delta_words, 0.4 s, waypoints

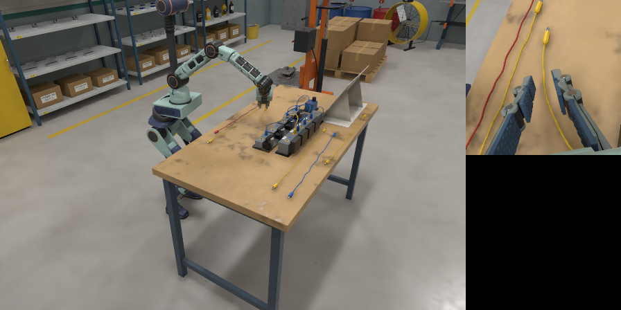R 172 848 1935, 4 75 66, 100 2 -8, 29. Base. Camera 944, -1 53 85, 100 2 0

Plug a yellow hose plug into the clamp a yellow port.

R left 8 down 45 away 61 tipaway 18 cw 20 tipright 4
